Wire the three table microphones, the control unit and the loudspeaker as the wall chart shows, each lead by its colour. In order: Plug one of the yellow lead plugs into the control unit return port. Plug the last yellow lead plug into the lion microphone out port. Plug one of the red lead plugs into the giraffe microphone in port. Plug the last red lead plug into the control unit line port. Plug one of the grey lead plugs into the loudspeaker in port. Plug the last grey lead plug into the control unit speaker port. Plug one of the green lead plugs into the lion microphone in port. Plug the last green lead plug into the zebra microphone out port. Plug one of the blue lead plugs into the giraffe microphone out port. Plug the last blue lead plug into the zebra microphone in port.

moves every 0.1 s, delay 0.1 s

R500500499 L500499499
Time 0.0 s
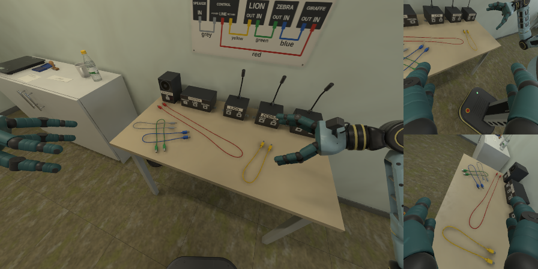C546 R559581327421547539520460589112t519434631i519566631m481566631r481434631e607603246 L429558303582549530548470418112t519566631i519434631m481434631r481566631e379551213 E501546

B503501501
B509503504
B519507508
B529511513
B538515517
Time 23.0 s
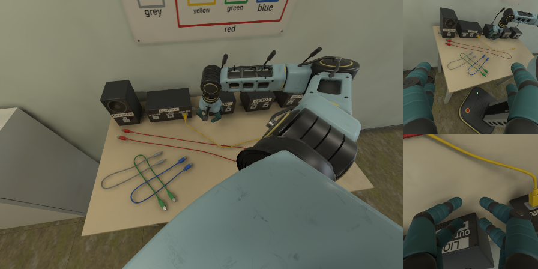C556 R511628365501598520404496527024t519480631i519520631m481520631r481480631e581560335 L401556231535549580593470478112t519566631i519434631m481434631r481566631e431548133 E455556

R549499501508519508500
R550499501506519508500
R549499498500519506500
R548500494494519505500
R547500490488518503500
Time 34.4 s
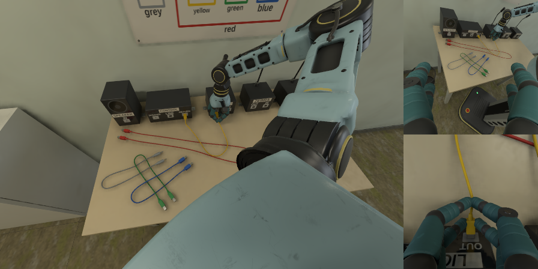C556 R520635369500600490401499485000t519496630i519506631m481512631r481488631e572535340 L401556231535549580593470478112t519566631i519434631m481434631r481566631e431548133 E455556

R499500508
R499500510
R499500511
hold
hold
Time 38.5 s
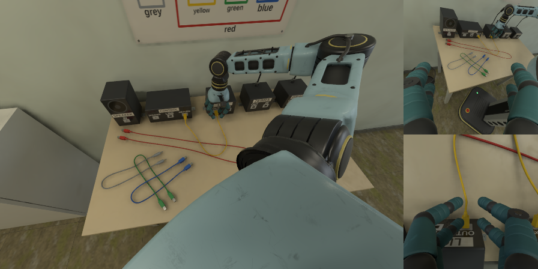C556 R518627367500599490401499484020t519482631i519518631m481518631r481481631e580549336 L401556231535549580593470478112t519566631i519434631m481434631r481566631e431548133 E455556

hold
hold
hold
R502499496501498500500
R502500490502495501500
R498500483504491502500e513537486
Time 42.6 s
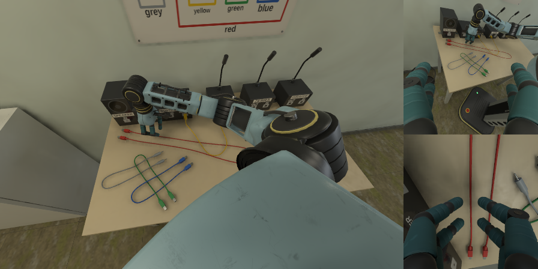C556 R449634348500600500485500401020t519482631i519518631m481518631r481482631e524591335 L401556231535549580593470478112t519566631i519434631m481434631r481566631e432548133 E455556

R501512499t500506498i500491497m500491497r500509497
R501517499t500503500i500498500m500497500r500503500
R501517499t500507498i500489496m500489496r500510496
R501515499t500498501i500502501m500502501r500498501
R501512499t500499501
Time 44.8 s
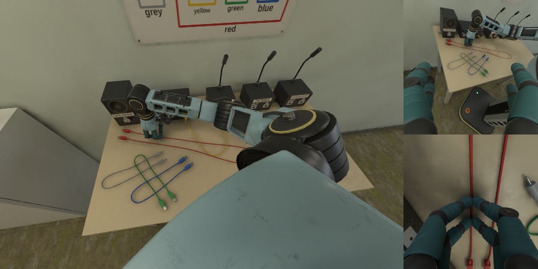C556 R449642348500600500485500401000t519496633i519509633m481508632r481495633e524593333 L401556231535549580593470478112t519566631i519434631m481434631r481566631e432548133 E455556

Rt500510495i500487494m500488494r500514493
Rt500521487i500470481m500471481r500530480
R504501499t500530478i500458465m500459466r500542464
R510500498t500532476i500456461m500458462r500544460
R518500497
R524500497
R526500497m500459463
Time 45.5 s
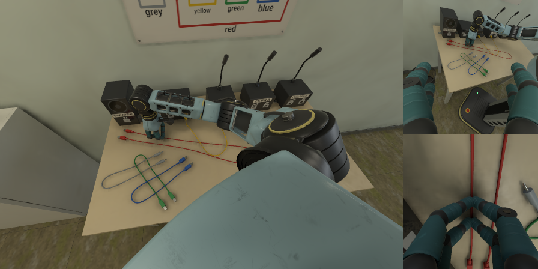C556 R452642347500600500485500401000t519498631i519507633m481505632r481496632e527594334 L401556231535549580593470478112t519566631i519434631m481434631r481566631e432548133 E455556

R524501497
R518501498
R511501498
hold
hold
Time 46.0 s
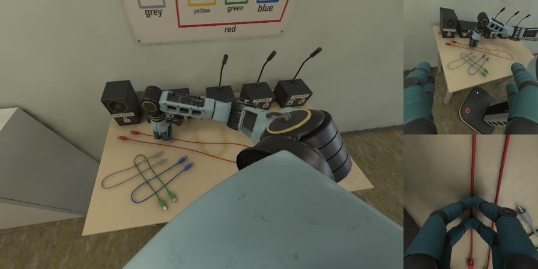C556 R460642346500600500485500401000t519498631i519507633m481505632r481496632e535594335 L401556231535549580593470478112t519566631i519434631m481434631r481566631e432548133 E455556

hold
R510500499
R519500498
R530501496
R537501495
R541501494
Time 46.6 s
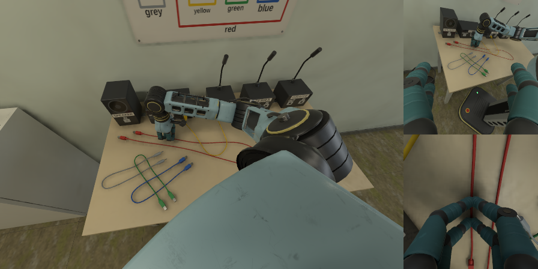C556 R465642345500600500485500401000t519498631i519507633m481505632r481496632e541594335 L401556231535549580593470478112t519566631i519434631m481434631r481566631e432548133 E455556

R543501494
R542501493
R541501494e540489497
R537501494
R531501495t500529478i500457462m500459464r500543461
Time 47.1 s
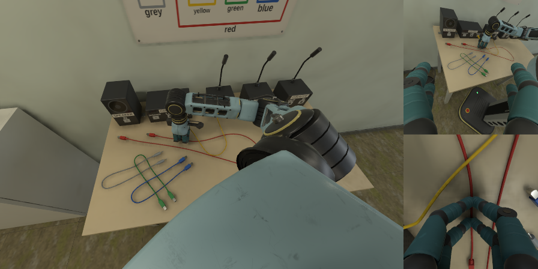C556 R482642343499600500485500401000t519498631i519507633m481505632r481496632e558591334 L401556231535549580593470478112t519566631i519434631m481434631r481566631e432548133 E455556

R520501497t500520486i500466475m500469476r500533474
Rt500500496i500490492m500492493r500508492
R504501500t500486500i500509498m500510499r500488498
Rt500484500i500512499m500513499r500486499
Ri500511501m500512501
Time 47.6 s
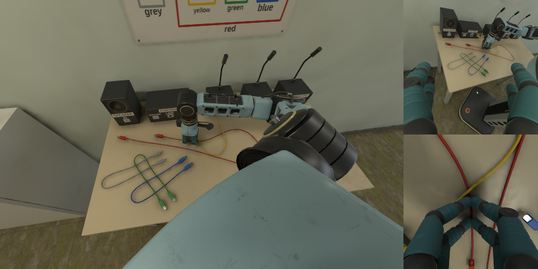C556 R489642342500600500485500401000t519494630i519507630m481507630r481494630e566587334 L401555231535549580593470478112t519566631i519434631m481434631r481566631e431548133 E455556

Rt500494501
hold
R500498499t500498500i500503500m500503500r500497500
R499492500501500500500
R495484500503500500500
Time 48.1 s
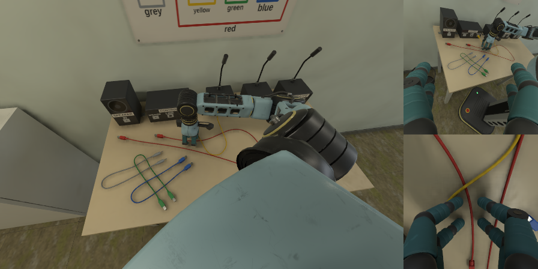C556 R490642342500600500485500401020t519481631i519518631m481519631r481482631e566587334 L401555231535549580593470478112t519566631i519434631m481434631r481566631e431548133 E455556

R485480500507500499500
R473481499512500498500
R462486499516500498500
R456489499518500497500
R452492499518500498500
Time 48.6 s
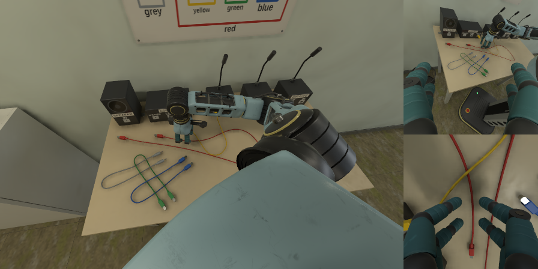C556 R482636342502599511485511402024t519480631i519520631m481520631r481480631e557590335 L401555231535549580593470478112t519566631i519434631m481434631r481566631e431548133 E455556

R453494500516500498500
R459497501511500499500
R467500502
R480501502
hold
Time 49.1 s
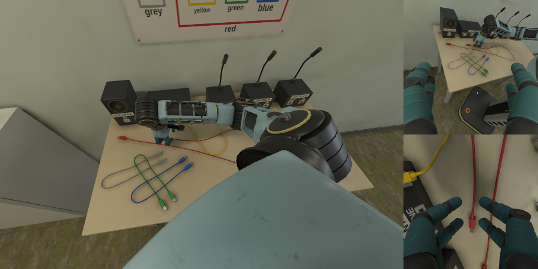C556 R464633343505595530486531406024t519480631i519520631m481520631r481480631e536594335 L401556231535549580593470478112t519566631i519434631m481434631r481566631e432548133 E455556

hold
hold
R501500500
Rt500504500i500496500m500496500r500504500
R499504499
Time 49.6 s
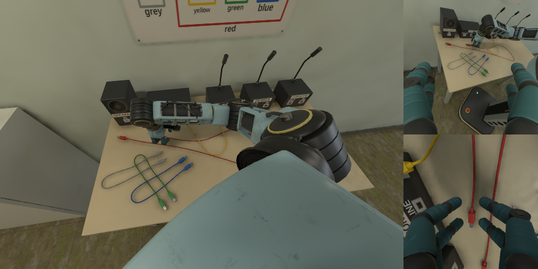C556 R461634343505595531486531406024t519480631i519520631m481520631r481480631e533594334 L401555231535549580593470478112t519566631i519434631m481434631r481566631e432548133 E455556

R498507497t500504500i500496500m500496500
R497510496t500506498i500490497m500491497r500509497
R497511496t499500500i500499500m500499500r500501500
R498511497t500506498i500490496m500490497r500510497
R500510499t500499501i500503501m500502501r500497501
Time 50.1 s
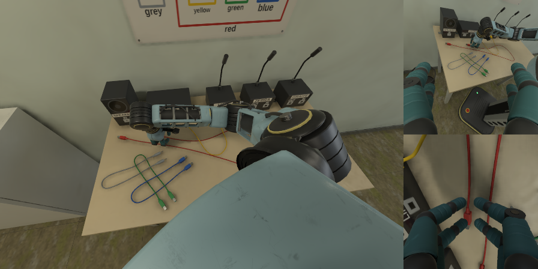C556 R460637342505595531486531406011t518486630i519512630m481513630r481487630e532595333 L401556231535549580593470478112t519566631i519434631m481434631r481566631e432548133 E455556

R501507499t500499501r500497501
R501505500m500505502r500495502
R501503503
R502502506501500500500
R502501508
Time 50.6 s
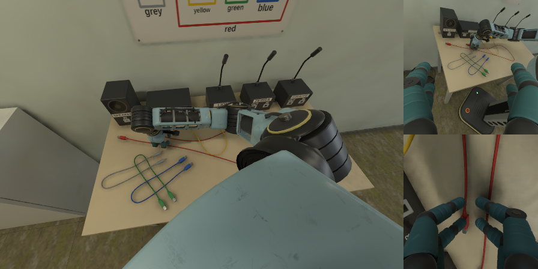C556 R459640342505595531486531406013t518485631i519514631m481515631r481485631e532596333 L401556231535549580593470478112t519566631i519434631m481434631r481566631e432548133 E455556

R503501508500500500500
R503501509498501501500
R503501509497501501500
R503501509495500501500
R502501508493500501500
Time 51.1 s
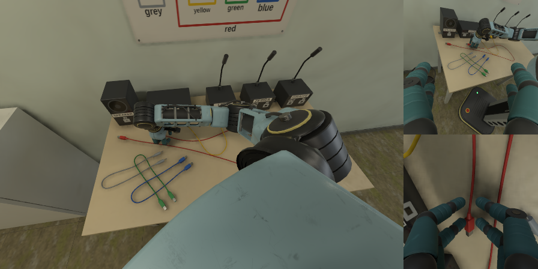C556 R460641346504596529485529406014t518485631i519515631m481515631r481485631e534595333 L401556231535549580593470478112t519566631i519434631m481434631r481566631e432548133 E455556

R502501507490500502500
R502501506487500503500
R502501506486500503500
R502501505486500503500
R502501504487500502500
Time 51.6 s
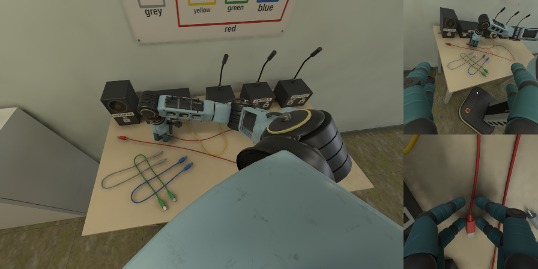C556 R460641348502599513484513402014t518485631i519515631m481516631r481485631e535594334 L401556231535549580593470478112t519566631i519434631m481434631r481566631e432548133 E455556

R501501503489500502500
hold
R501500501497500501500
hold
Rt500505500i500496500m500495500r500505500
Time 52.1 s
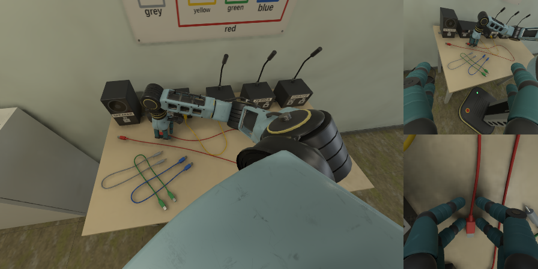C556 R460642349500600501484501401014t518485631i519515631m481516631r481485631e535594335 L401556231535549580593470478112t519566631i519434631m481434631r481566631e432548133 E455556

hold
Rt500505500i500496500m500495500r500502500
Rt500505500i500496500m500500499r500500499
Rt500505500i500496500r500500499
Rt500505500i500496500m500501499
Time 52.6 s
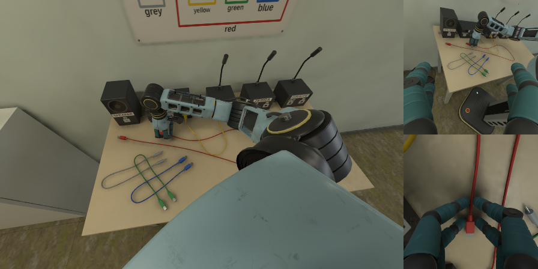C556 R460642349500600501484501401003t518491631i519510631m481514632r481485632e536594335 L401556231535549580593470478112t519566631i519434631m481434631r481566631e432548133 E455556

Rt500505500i500495500
Rt500506500i500494500
Rt500507499
Rt500508496i500489495m500491497r500509497
Rt500520488i500471483m500473487r500527487
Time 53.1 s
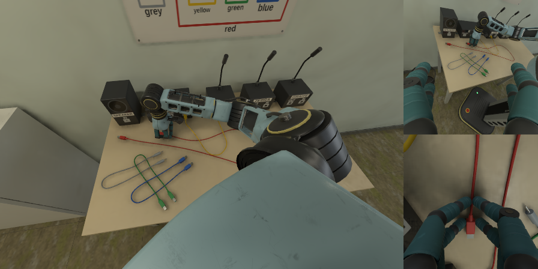C556 R461642349500600501484501401000t518494633i519510633m481515631r481485631e536594335 L401556231535549580593470478112t519566631i519434631m481434631r481566631e432548133 E455556

Rt500530479i500458468m500461474r500540474
Rt500533476i500456463m500459469r500542468
R501498500m500459469
R501496500r500541469
R501491500
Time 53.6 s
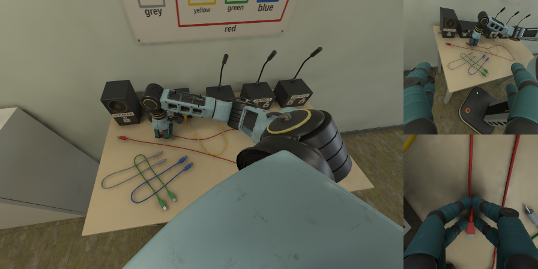C556 R461642349500600501484501401000t518495632i519508632m481512630r481488631e536594335 L401556231535549580593470478112t519566631i519434631m481434631r481566631e432548133 E455556

R501486500i500458464
R501480500
R501477500
R501482500
hold
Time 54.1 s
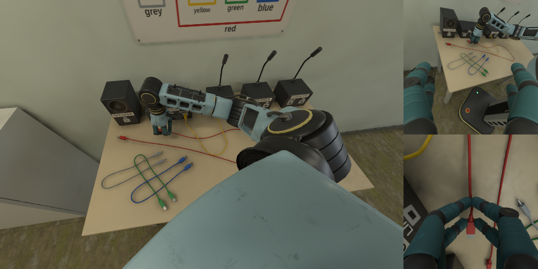C556 R461635349500600501484501401000t519495632i519508632m481512630r481488631e535593336 L401556231535549580593470478112t519566631i519434631m481434631r481566631e432548133 E455556

hold
hold
hold
R513498501500502500500
R527497503500504500500
R544496505501508500500
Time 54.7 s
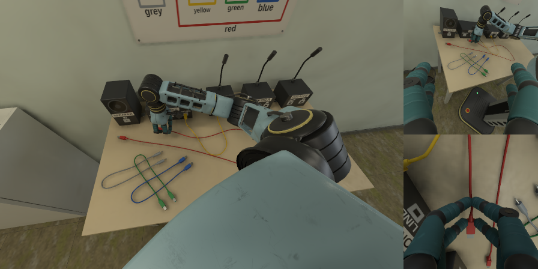C556 R462633349500600501483501401000t519495632i519508632m481512630r481488631e536592336 L401556231535549580593470478112t519566631i519434631m481434631r481566631e432548133 E455556

R556496507502510500500t500531478
R564495508502512500500
R567494509502512500500
R568494509502513500500e566470493
R567495509502512500500
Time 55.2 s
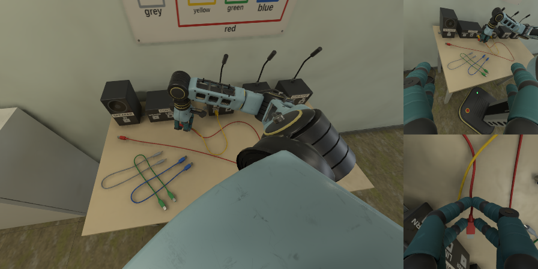C556 R486631352499600504468504405000t519496631i519508632m481512630r481488631e558588336 L401555231535549580593470478112t519566631i519434631m481434631r481566631e432548133 E455556

R562495508502511500500
R557495508502510500500
R551495506501509500500
R545495505501508500500e511375501
R543494504501508500500
